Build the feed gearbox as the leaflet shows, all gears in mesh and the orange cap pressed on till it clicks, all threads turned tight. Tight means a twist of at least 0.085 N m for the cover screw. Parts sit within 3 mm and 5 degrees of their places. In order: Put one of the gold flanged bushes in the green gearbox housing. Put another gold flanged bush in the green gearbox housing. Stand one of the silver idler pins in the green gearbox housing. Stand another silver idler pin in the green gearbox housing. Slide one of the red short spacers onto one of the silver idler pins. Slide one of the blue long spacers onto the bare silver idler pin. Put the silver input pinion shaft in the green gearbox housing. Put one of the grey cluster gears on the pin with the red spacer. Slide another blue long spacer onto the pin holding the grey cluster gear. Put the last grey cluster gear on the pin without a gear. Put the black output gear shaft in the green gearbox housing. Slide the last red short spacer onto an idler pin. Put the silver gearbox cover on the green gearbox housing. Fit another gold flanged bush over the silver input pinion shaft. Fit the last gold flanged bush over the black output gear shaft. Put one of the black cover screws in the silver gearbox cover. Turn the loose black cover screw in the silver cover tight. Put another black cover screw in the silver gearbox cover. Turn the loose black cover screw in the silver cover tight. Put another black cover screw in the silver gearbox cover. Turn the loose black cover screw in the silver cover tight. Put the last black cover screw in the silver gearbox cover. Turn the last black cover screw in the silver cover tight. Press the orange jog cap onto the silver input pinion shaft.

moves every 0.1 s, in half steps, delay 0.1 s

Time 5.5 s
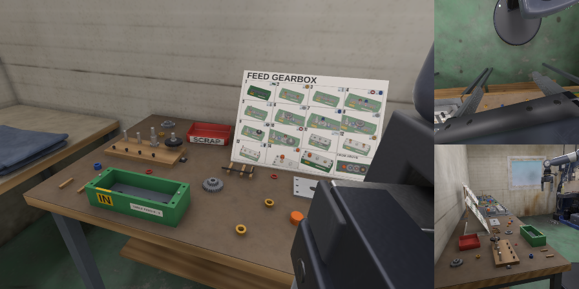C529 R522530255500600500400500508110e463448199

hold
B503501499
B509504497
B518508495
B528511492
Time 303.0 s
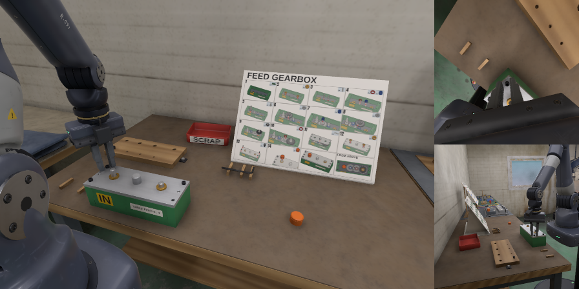C529 R432582366500600500562500579017e438453319

R502500499500392500500
R501500497500392500500
R501500497500390500500
R502498499500392500500
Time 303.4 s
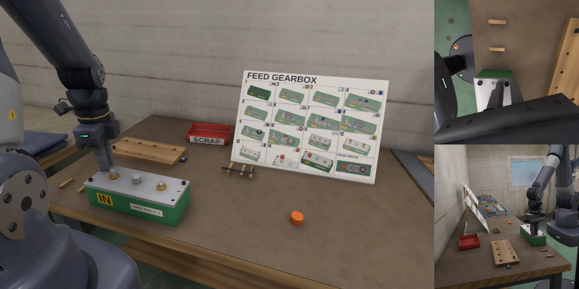C529 R432582366500600500483500599017e438453319

R500498500500390500500
R500500500500390500500
R502500499500392500500
R502500499500392500500
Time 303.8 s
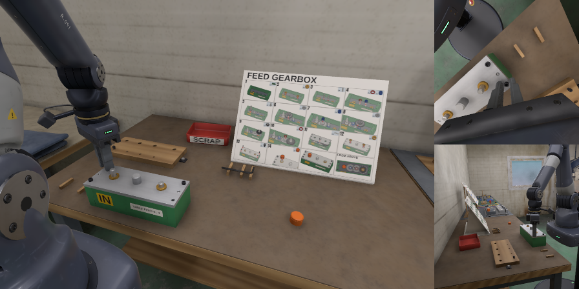C529 R432582366500600500416500554017e438453319

R502500499500390500500
R499500498500390500500
R501500497502392499500
R502500499502392499500
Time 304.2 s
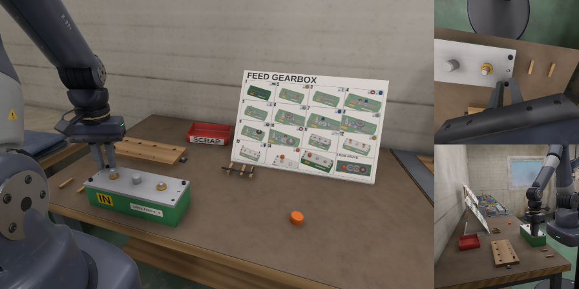C529 R432582366500600500403500475017e438453319

R502498499499390498500
R500498500499390498500
R500500500500392500500
R502500499500392500500
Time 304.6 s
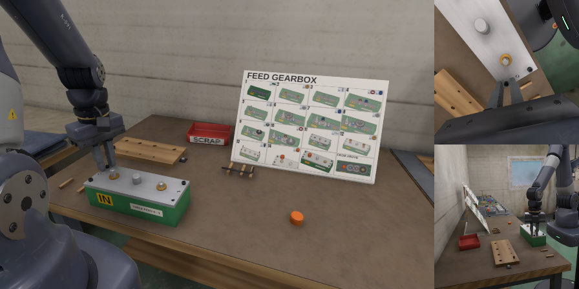C529 R432582366500600500454500411017e438453319

R501500497500392500500
R501500497500392500500
R502500499502390499500
R502500499502390499500
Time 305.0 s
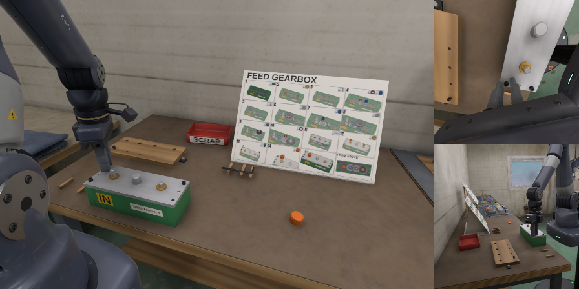C529 R432582366500600500534500406017e438453319

R502500499500392500500
R502500499500392500500
R502500499500400500484
R500500500500438500500
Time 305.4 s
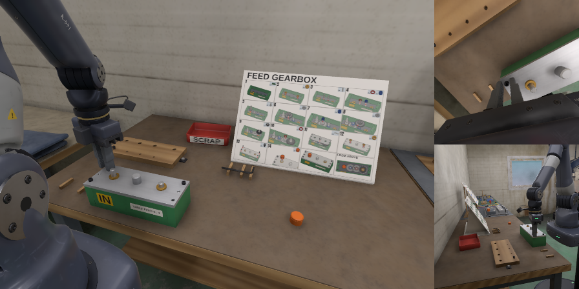C529 R432582366500600500592500462017e438453319

R500500500500476500500
hold
R500500500500508500500
R500500500501548502500
